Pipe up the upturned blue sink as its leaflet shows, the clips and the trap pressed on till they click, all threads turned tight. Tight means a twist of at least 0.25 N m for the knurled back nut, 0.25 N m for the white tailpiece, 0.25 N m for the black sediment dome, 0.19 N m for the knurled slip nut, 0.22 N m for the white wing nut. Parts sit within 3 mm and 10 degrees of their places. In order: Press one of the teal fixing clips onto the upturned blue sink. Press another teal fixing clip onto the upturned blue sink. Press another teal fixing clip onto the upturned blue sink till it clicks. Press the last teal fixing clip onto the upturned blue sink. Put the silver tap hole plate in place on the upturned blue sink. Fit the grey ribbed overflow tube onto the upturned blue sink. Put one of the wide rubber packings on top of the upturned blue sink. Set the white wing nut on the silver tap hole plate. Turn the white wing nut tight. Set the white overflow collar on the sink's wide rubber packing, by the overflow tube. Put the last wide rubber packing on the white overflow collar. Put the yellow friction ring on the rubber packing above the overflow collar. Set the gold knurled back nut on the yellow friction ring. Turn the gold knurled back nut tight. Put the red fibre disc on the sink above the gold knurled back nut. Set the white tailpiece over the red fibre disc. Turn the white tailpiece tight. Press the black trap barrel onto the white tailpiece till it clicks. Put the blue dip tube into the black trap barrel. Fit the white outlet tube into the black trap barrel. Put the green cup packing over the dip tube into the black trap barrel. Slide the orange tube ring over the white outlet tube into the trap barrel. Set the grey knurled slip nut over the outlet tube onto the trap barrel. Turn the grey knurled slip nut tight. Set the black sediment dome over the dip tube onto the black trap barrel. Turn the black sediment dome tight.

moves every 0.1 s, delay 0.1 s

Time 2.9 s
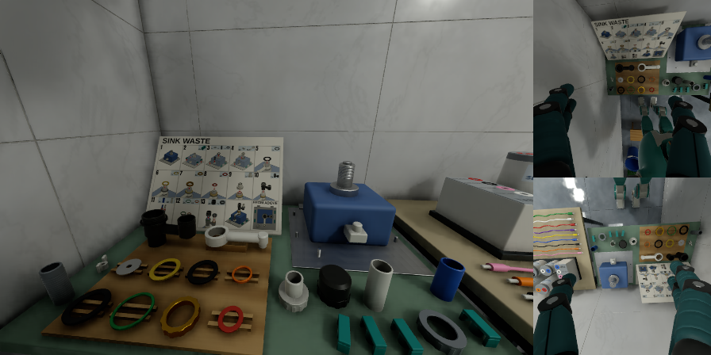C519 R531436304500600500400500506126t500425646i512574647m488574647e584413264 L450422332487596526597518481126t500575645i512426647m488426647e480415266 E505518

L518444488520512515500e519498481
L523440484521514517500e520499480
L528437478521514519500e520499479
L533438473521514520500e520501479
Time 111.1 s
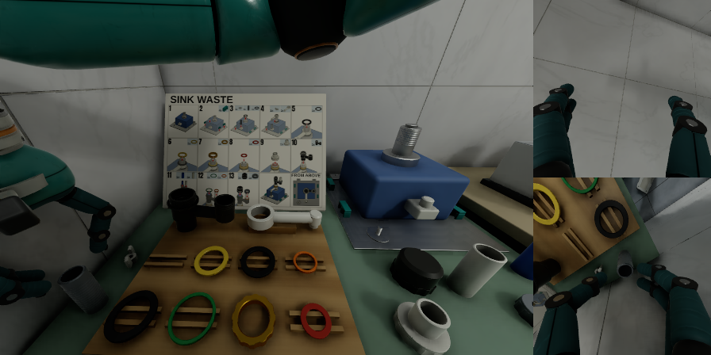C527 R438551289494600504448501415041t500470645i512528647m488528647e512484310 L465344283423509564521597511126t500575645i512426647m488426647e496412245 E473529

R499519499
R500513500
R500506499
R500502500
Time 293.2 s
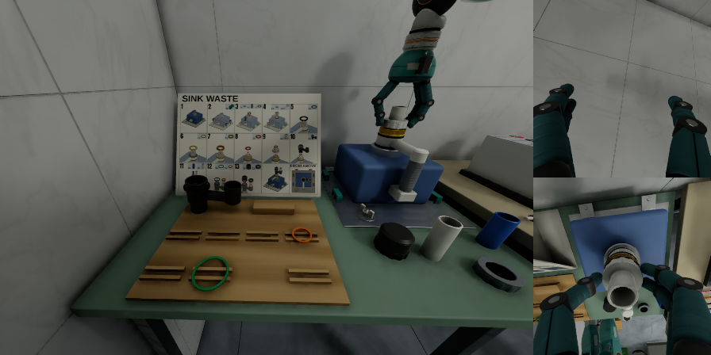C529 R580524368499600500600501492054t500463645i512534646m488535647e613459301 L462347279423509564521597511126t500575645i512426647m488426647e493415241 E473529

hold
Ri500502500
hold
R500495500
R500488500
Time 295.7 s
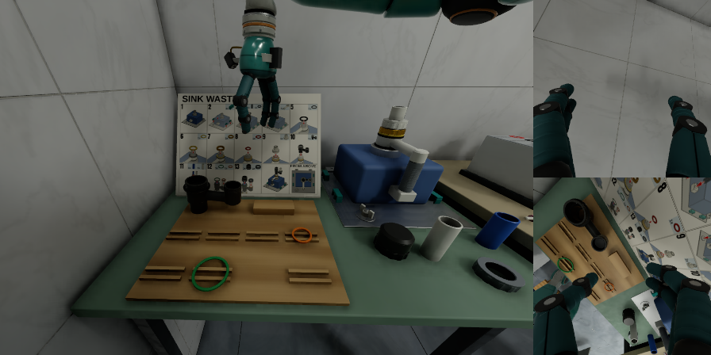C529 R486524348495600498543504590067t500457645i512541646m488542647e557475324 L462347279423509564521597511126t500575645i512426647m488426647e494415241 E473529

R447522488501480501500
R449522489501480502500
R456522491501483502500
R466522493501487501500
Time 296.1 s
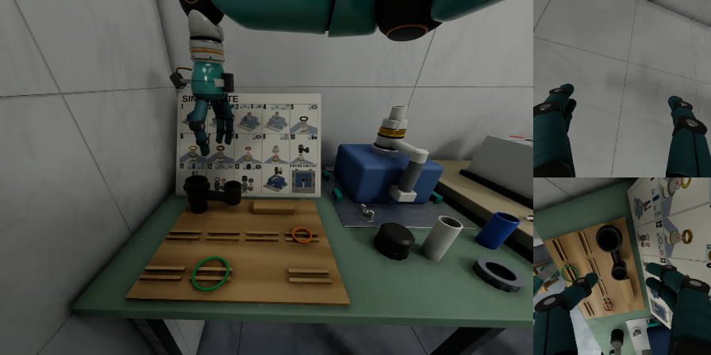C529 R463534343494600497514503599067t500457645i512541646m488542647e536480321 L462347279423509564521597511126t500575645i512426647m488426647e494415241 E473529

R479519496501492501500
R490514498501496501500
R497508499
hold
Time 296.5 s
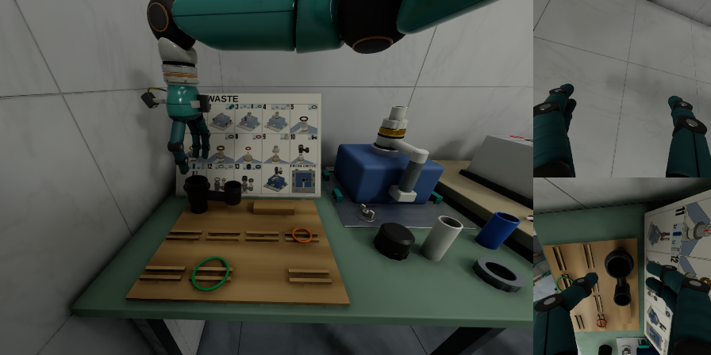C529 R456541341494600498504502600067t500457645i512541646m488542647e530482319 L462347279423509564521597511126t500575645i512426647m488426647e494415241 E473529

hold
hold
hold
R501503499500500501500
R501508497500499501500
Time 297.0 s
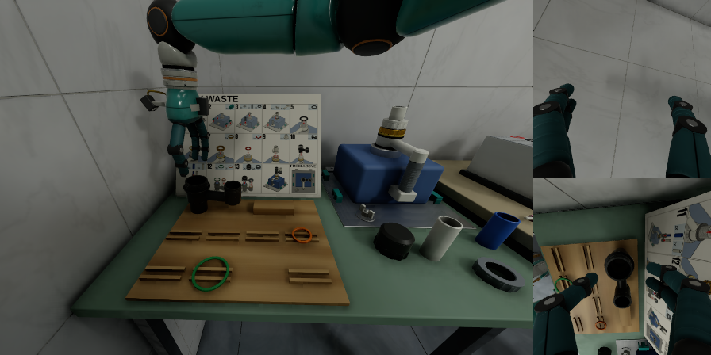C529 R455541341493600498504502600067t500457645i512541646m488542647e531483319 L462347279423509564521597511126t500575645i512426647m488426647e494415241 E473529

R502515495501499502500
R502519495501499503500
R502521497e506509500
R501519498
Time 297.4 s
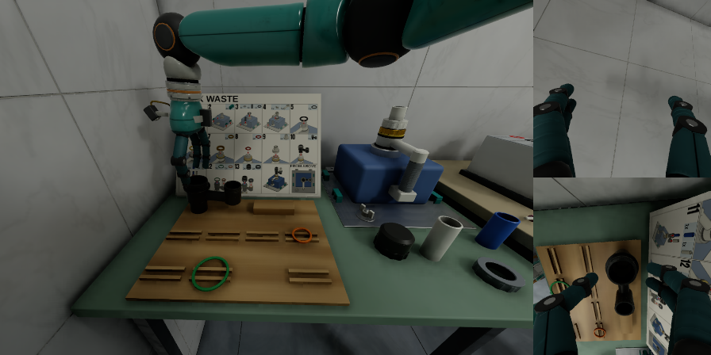C529 R456548339490599499502501600067t500457645i512541646m488542647e534487319 L462347279423509564521597511126t500575645i512426647m488426647e494415241 E473529

R500513499
R500507500
hold
hold
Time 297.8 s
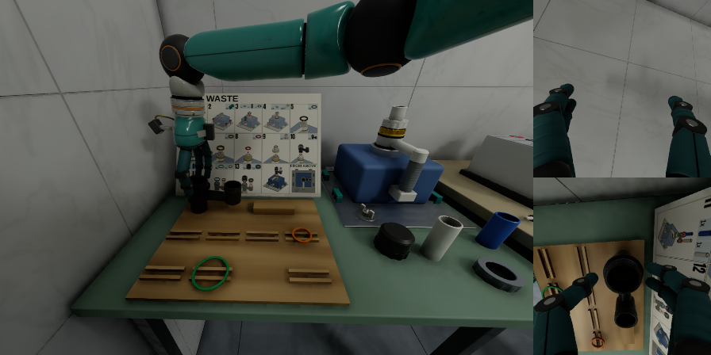C529 R456553339490599499503501600067t500457645i512541646m488542647e534489318 L462347279423509564521597511126t500575645i512426647m488426647e494415241 E473529

Rt500504500i500496500m500496500
Rt500505500i500495500m500495500
Rt500505500i500495500m500495500
Rt500505500i500495500m500495500
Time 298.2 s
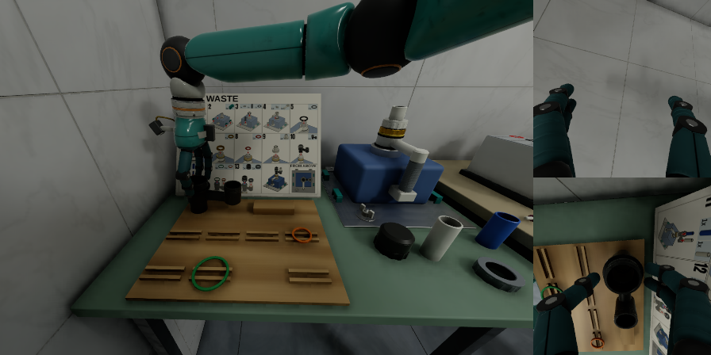C529 R456553339490599499502501600059t500462645i512537646m488537647e534489318 L462347279423509564521597511126t500575645i512426647m488426647e494415241 E473529

Rt500505500i500495500m500495500
Rt500505500i500495500m500495500
Rt500505500i500495500m500495500
Rt500505500i500500501m500495500
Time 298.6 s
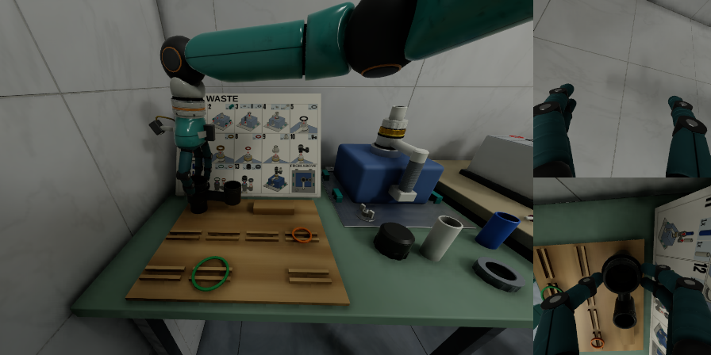C529 R456553339490599499502501600049t500466645i512533646m488533647e534489318 L462347279423509564521597511126t500575645i512426647m488426647e493415241 E473529

Rt500506499i500496499m500495499
Rt500505499i500495499m500496499
Rt500505499i500494499m500495499
Rt500506499i500494499m500495499
Rt500507498m500494499
Rt500508498i500493499m500493499
Rt500509498i500492499
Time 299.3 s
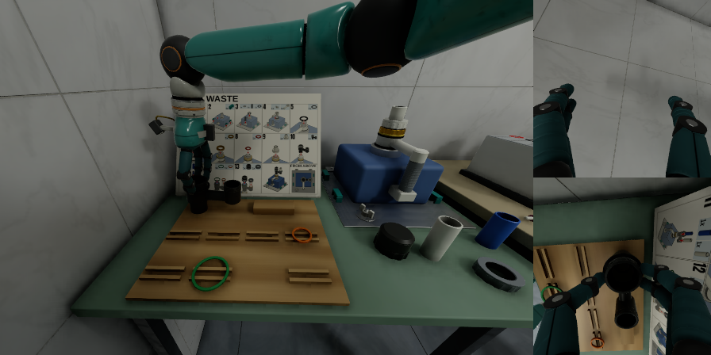C529 R456553339490599499502501600044t500470645i512531646m488530646e534489318 L462347279423509564521597511126t500575645i512426647m488426647e493415241 E473529

Rm500492499
R500498500t500510498i500491499m500491499
R500494500
R500487500t500512497i500489498m500490498
R502481500t500513497i500488498m500489498
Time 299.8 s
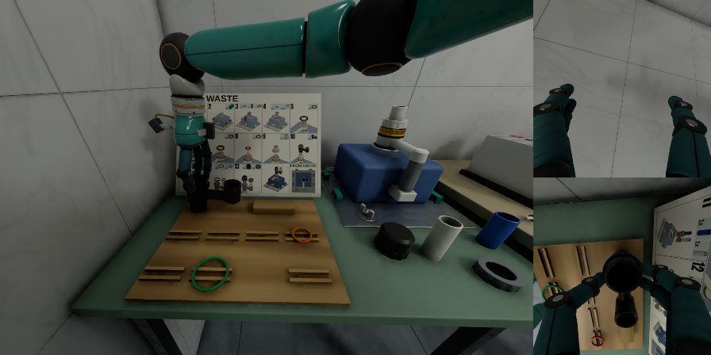C529 R456550339490599499502501600043t500470645i512531647m488530647e534487319 L462347279423509564521597511126t500575645i512426647m488426647e494415241 E473529

R509476502t500514496m500488497
R520471504t500515496i500487497m500487497
R532467507500499499500t500516496i500486497
R542466509t500517495m500486496
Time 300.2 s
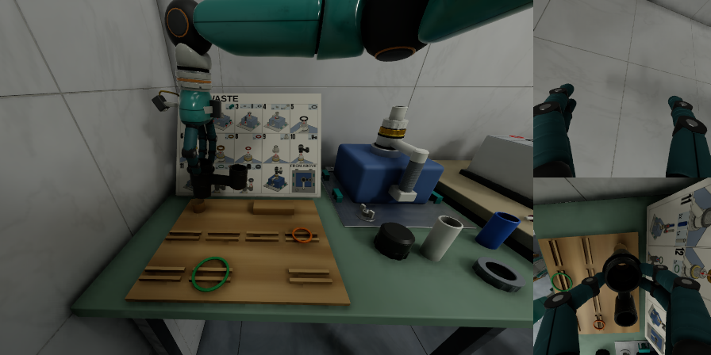C529 R465538341490599499502501600043t500470645i512531647m488529647e543482322 L462347279423509564521597511126t500575645i512426647m488426647e494415241 E473529

R549466511500499498500e544479507
R552467511t500519495i500484496m500485496e545478505
R551466511500500498500
R552467511500500498500t500520494i500483496m500483495
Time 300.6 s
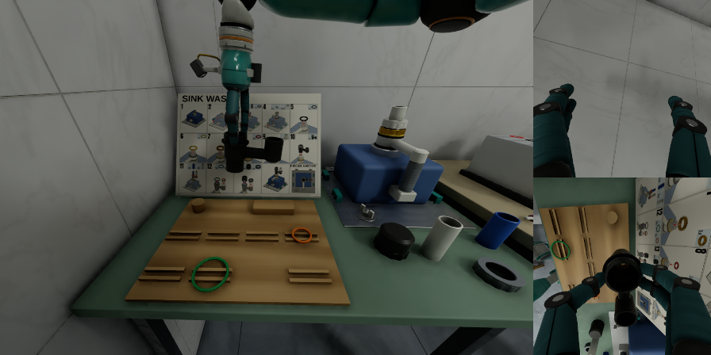C529 R486524346492600500501500600042t500471645i512531647m488530647e563474324 L462347279423509564521597511126t500575645i512426647m488426647e493415241 E473529

R552466511
R552467510500499498500t500522493i500481495m500482495
R551466511
R551466511t500523492i500480494m500480494
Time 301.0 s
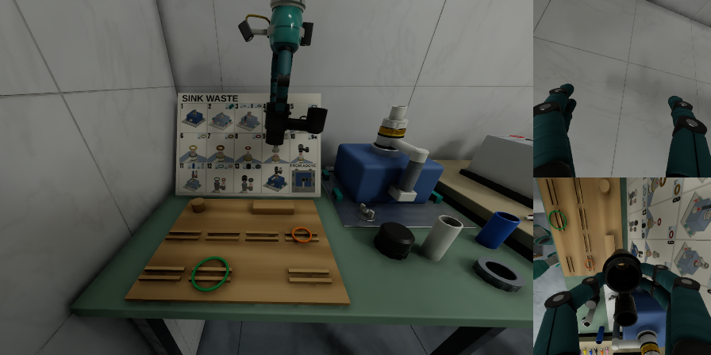C529 R509509351494600501500499600042t500471645i512531647m488529647e580465321 L462347279423509564521597511126t500575645i512426647m488426647e493415241 E473529

R551467511500500498500
R552467511500499498500t500525491i500479494m500479493e530478485
R551468511500499498500
R553471511t500526490i500477493m500478493
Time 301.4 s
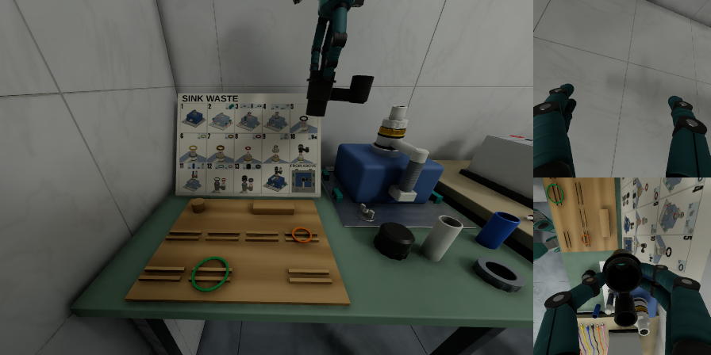C529 R532494356496600501499499600042t500471645i512531647m488530647e594457314 L462347279423509564521597511126t500575645i512426647m488426647e494415241 E473529

R554481511500500498500
R556489512t500528490i500476493m500476493
R558497512500499498500
R559503512t500529489i500474492m500475492
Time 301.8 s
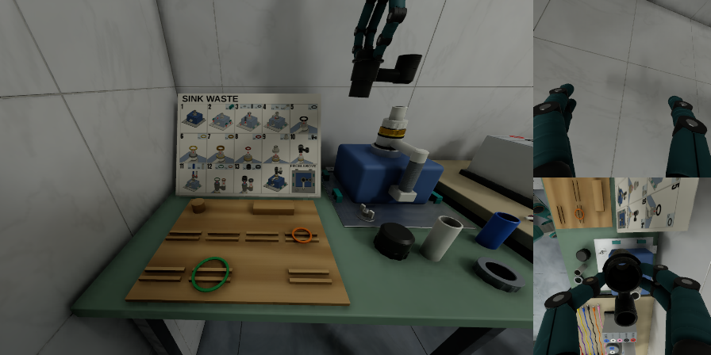C529 R557489361497600501499499600042t500471645i512531647m488530647e605453306 L462347279423509564521597511126t500575645i512426647m488426647e494415241 E473529

R555506512501499498500m500474491
R548505510t500530488i500473491
R535504507t500531487i500472491m500473490
R522502505
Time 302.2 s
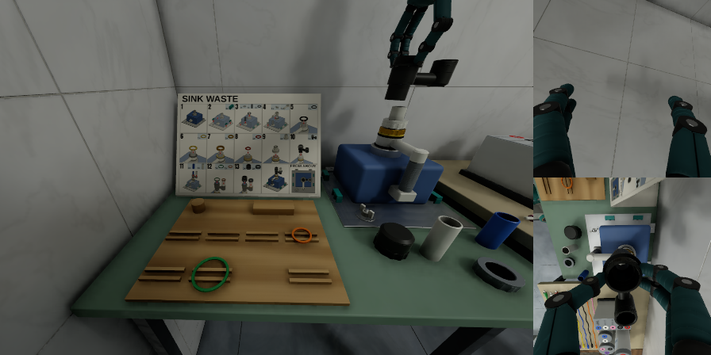C529 R577491366499600502498498600042t500472645i512531647m488530647e612451300 L462347279423509564521597511126t500575645i512426647m488426647e493415241 E473529

R510501503500500499500t500532486i500471490m500471489
hold
Rt500533486i500470490m500470489
Rt500534485i500469489m500469488
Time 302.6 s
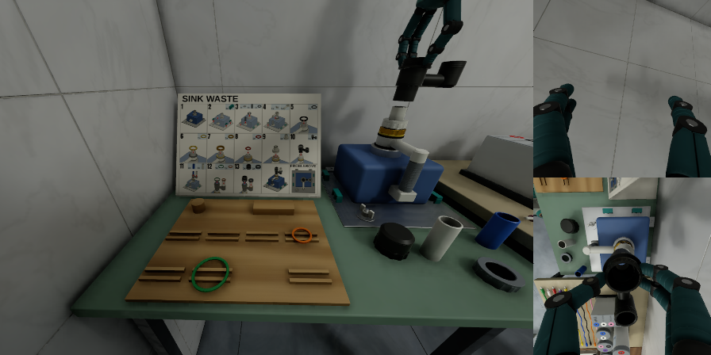C529 R580492366499600502498498600041t500472644i512531647m488530647e612451300 L462347279423509564521597511126t500575645i512426647m488426647e494415241 E473529

hold
Rt500535484i500468488m500468487
hold
Rt500537483i500466488m500467487
R500500500
R500502501501500499500
R499504502502499497500
R499504503503498497500
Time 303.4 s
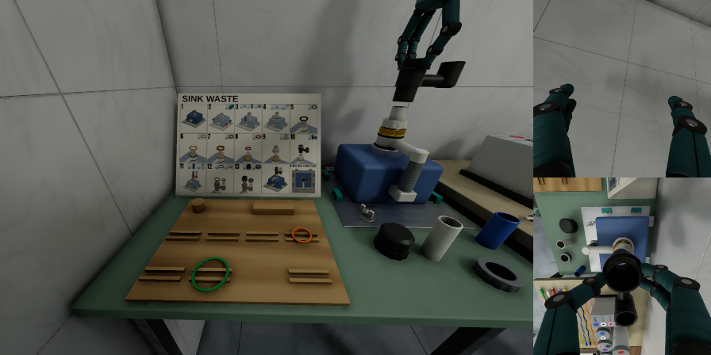C529 R580493367501600503497497600041t500472644i512531647m488530647e612451300 L462347279423509564521597511126t500575645i512426647m488426647e494415241 E473529

R499504503502499498500
R500505501501500499500
R500505500
R501504500
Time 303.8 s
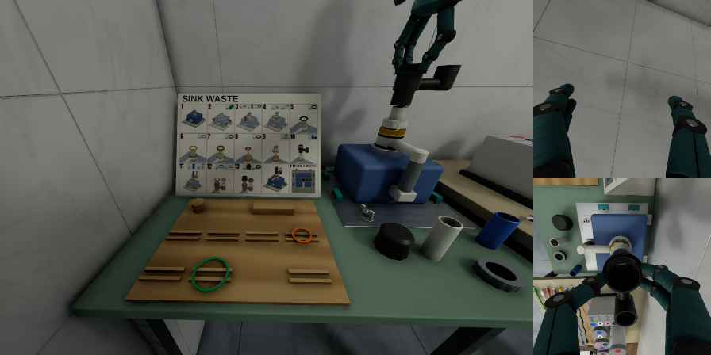C529 R580495368503600505496495600041t500472644i512531647m488530647e612451299 L462347279423509564521597511126t500575645i512426647m488426647e494415241 E473529

R500504500
R500505500
R500505500
R500506500
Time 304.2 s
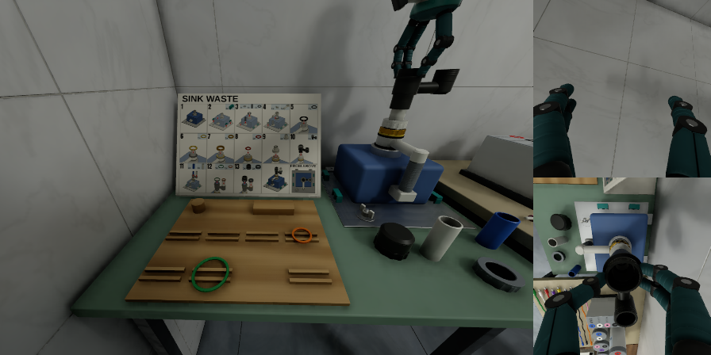C529 R580497368503600505496495600041t500472644i512531647m488530647e613451299 L462347279423509564521597511126t500575645i512426647m488426647e494415241 E473529

R500506500
R500505500
R500506500
R500500500
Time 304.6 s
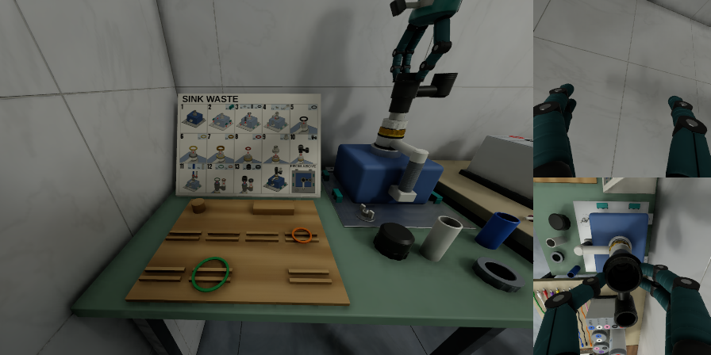C529 R580498368503600506496494600041t500472644i512531647m488530647e613452299 L462347279423509564521597511126t500575645i512426647m488426647e494415241 E473529

hold
hold
hold
hold
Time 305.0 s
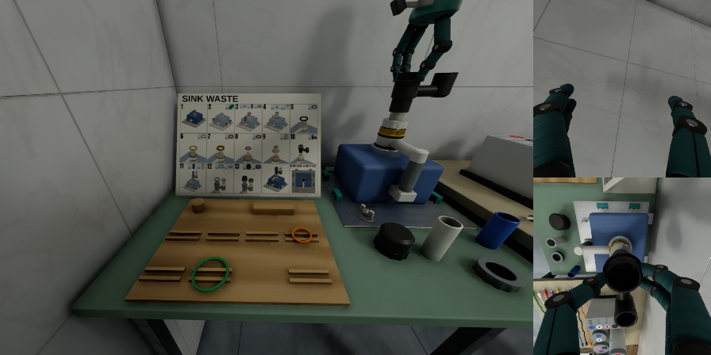C529 R580498368503600505496495600041t500472644i512531647m488530647e613452299 L462347279423509564521597511126t500575645i512426647m488426647e494415241 E473529

hold
R499503500
R500507500
R500509500t500536484i500466487m500466486
R500511500
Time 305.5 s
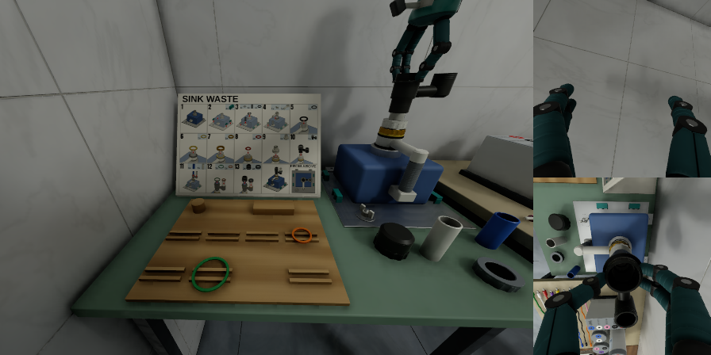C529 R580499368503600506496494600041t500472644i512531647m488530647e613452299 L462347279423509564521597511126t500575645i512426647m488426647e494415241 E473529

R500511500
R500511500
R499514500
R499517500t500537482i500467488m500467487
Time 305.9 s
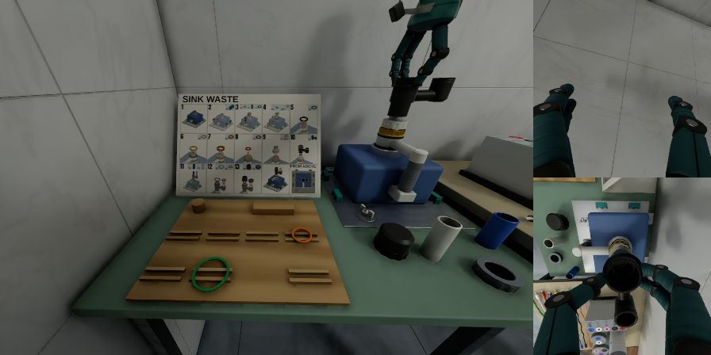C529 R580501368503600506496494600041t500472644i512531647m488530647e614452299 L462347279423509564521597511126t500575645i512426647m488426647e494416241 E473529

R500519501
R500519501
R499513500
hold
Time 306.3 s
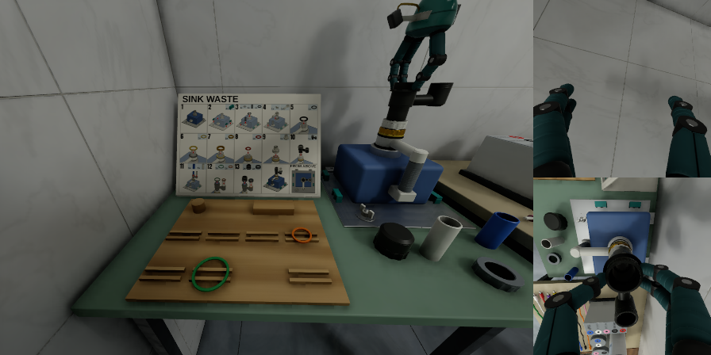C529 R580503368503600506496494600041t500473644i512532647m488531647e614452299 L462347279423509564521597511126t500575645i512426647m488426647e494415241 E473529

hold
hold
R499506501
R499501501t500527489i500474492m500474492
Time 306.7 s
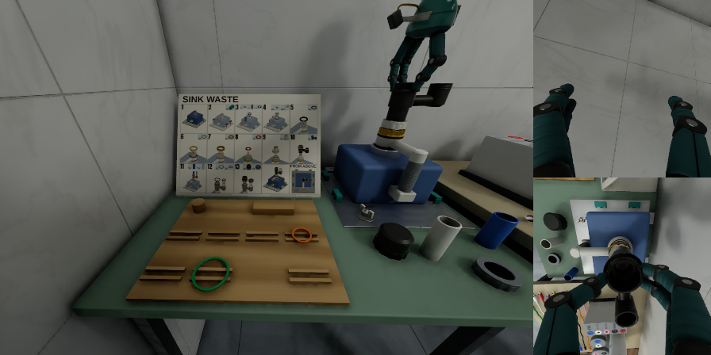C529 R580503368503600507496494600041t500474643i512532647m488531647e614453299 L462347279423509564521597511126t500575645i512426647m488426647e494416241 E473529

R499500501t500510497i500491498m500491498
Rt500499500i500501500m500501500
Rt500498500i500502500m500503500
Rt500498500i500503500m500504500
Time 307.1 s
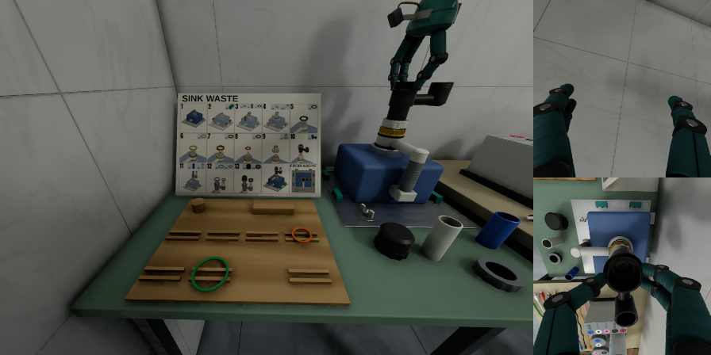C529 R580503368503600505496495600044t500471644i512533647m488531647e613452299 L462347279423509564521597511126t500575645i512426647m488426647e493415241 E473529

Rt500497500i500504500m500505500
Rt500493501i500504500m500505500
Rt500491502i500502500m500503500
hold
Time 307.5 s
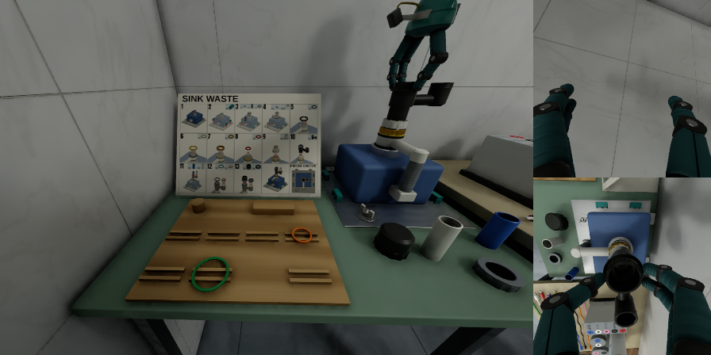C529 R580503368503600505496495600054t500466644i512537647m488537647e613453299 L462347279423509564521597511126t500575645i512426647m488426647e494415241 E473529

Rt500497501
R500500500m500500499
R500495500t500501500
R500488499t500504500i500496500m500495500
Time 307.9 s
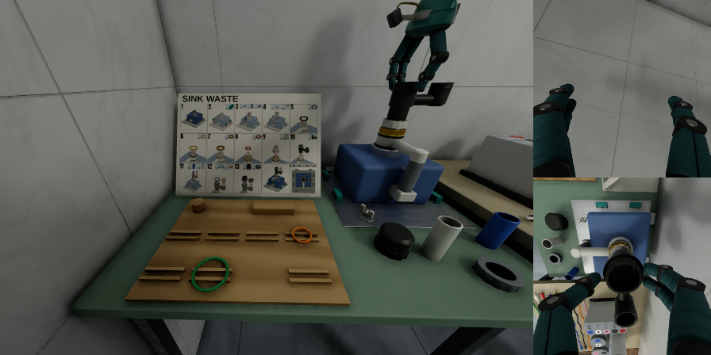C529 R580503368503600505496495600059t500461646i512537647m488537647e613452299 L462347279423509564521597511126t500575645i512426647m488426647e494415241 E473529

R503480494t500505500i500495500m500495500
R507476487t500505500i500495500m500495500
R514479476499500500500t500505499i500496499
R520486468499501500500t500514497i500489498m500490498
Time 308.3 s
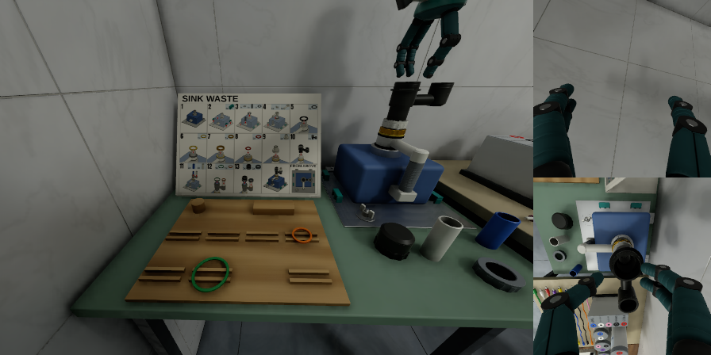C529 R582494364503600505496495600049t500466646i512533647m488532647e616448294 L462347279423509564521597511126t500575645i512426647m488426647e494415241 E473529

R522501463499501501500t500505499i500496499m500496499
R522517461499501501500t500497501i500502501m500501501
R521531464498501501500m500504501
R519541468
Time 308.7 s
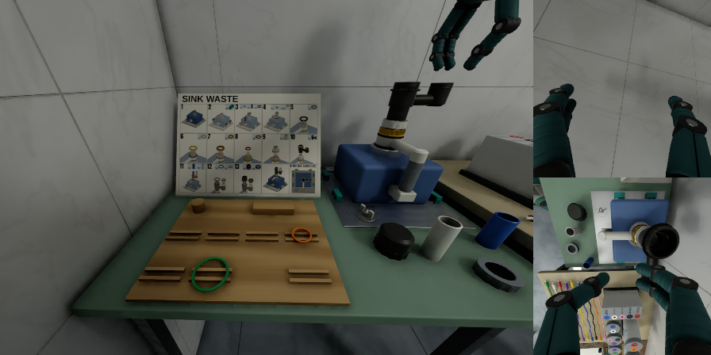C529 R591497348503600504497496600041t500471645i512529646m488529646e623434276 L462347279423509564521597511126t500575645i512426647m488426647e494415241 E473529

R518546470499501501500i500501500e503487477
R518548470499502501500m500501500e503492482
R518548470
R518548470499501501500
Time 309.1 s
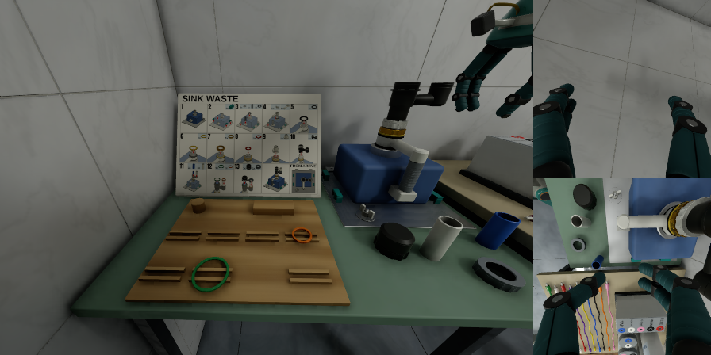C529 R599517334501600502500498600045t500468646i512531647m488531647e624429267 L462347279423509564521597511126t500575645i512426647m488426647e494415241 E473529

R518548470498501501500
R517547471
R515542474499501500500
R513537477
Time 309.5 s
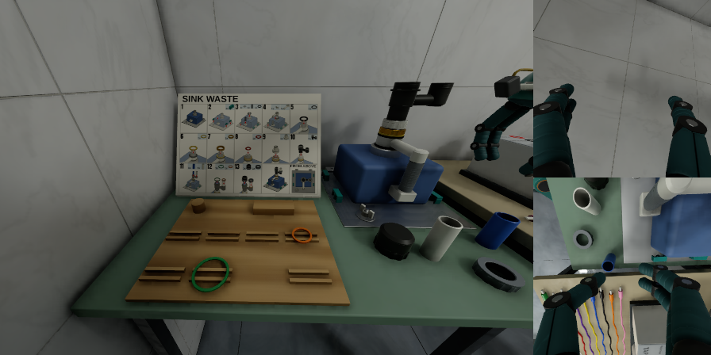C529 R607538321500600500501500600046t500468646i512531647m488531647e623429268 L462347279423509564521597511126t500575645i512426647m488426647e494415241 E473529

R510526484
R507516490
R503508495
hold
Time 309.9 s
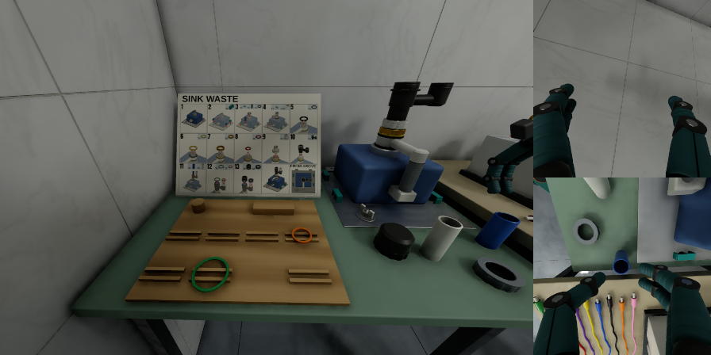C529 R611548315500600500502500600046t500468646i512531647m488531647e623431269 L462347279423509564521597511126t500575645i512426647m488426647e494415241 E473529

hold
hold
hold
R500503500
R500508500500501501500
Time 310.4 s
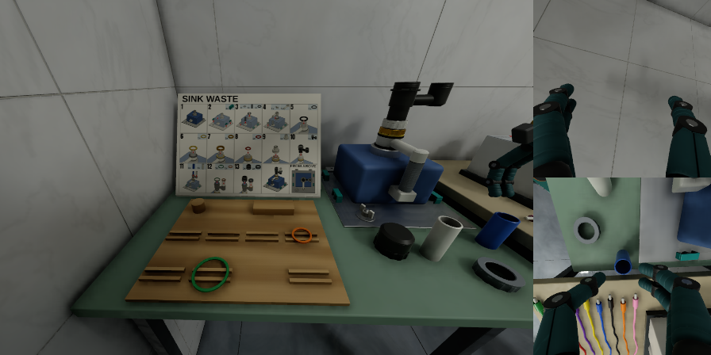C529 R611549315500600500502500600046t500468646i512531647m488531647e624431270 L462347279423509564521597511126t500575645i512426647m488426647e494415241 E473529

R500515500
R500519500
R500520499
R500517499
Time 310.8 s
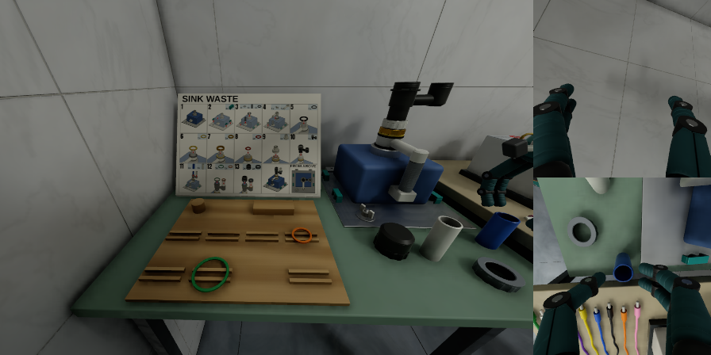C529 R611556314499600500503500600046t500468646i512531647m488531647e624435274 L462347279423509564521597511126t500575645i512426647m488426647e494415241 E473529

R500511500
R501506500
hold
R500501500
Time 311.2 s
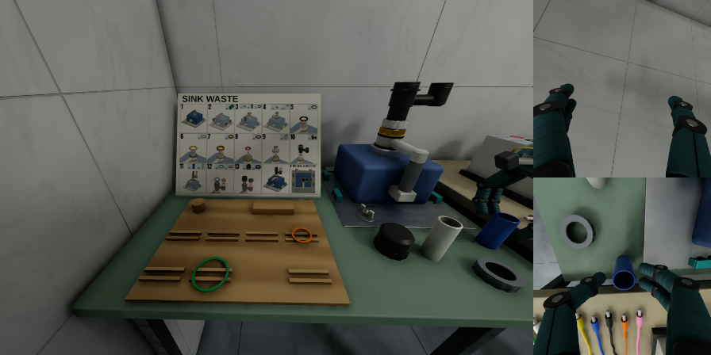C529 R611559314500600500503500600046t500468646i512531647m488531647e624437276 L462347279423509564521597511126t500575645i512426647m488426647e494415241 E473529

Rt500504500i500495500m500496500
Rt500505500m500495500
Rt500505500i500494500m500495500
Rt500505500i500495500m500495500
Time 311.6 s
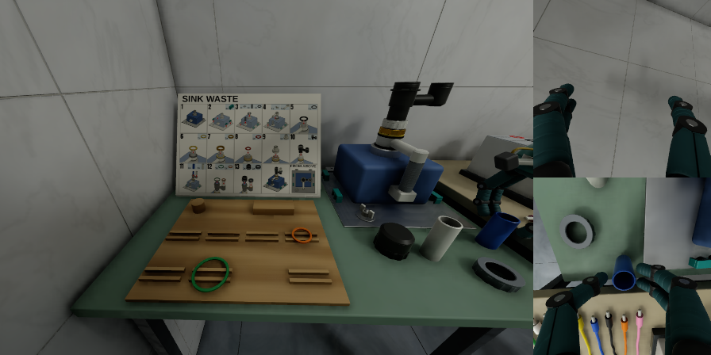C529 R611559314500600500503500600037t500473646i512526647m488527647e624437276 L462347279423509564521597511126t500575645i512426647m488426647e494415241 E473529

Rt500505500i500494500m500495500
Rt500505500i500495500m500495500
Rt500505500i500494500m500495500
Rt500502500i500494500m500495500
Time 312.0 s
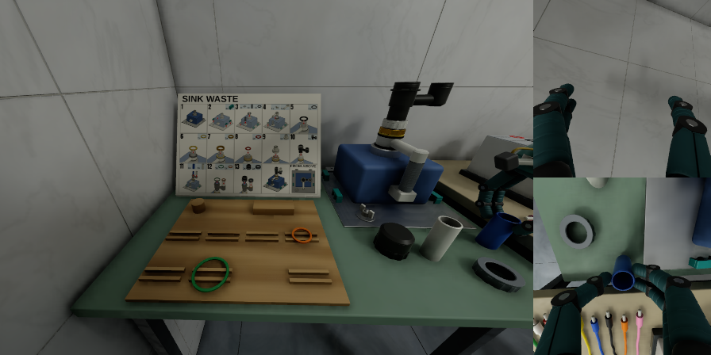C529 R611559314500600500502500600026t500478646i512521647m488522647e624437276 L462347279423509564521597511126t500575645i512426647m488426647e494415241 E473529

Rt500503499i500498499m500498499
Rt500508497i500495498m500495498
Rt500514495i500492496m500492497
Rt500514495i500490496m500491497
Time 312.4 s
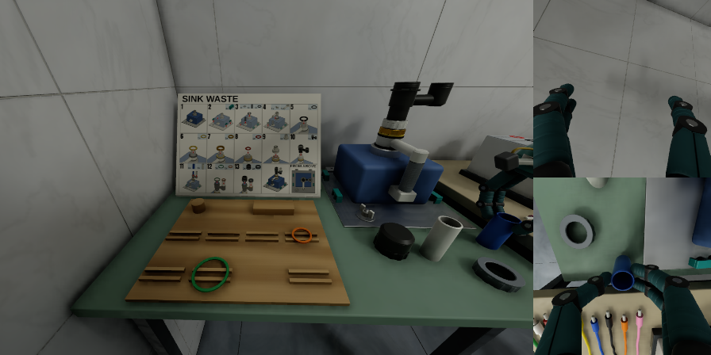C529 R611559314500600500502500600024t500479645i512519647m488520646e624437276 L462347279423509564521597511126t500575645i512426647m488426647e494415241 E473529

Rm500490497
hold
Ri500490497
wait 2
R500496500
R500491500
R500481500
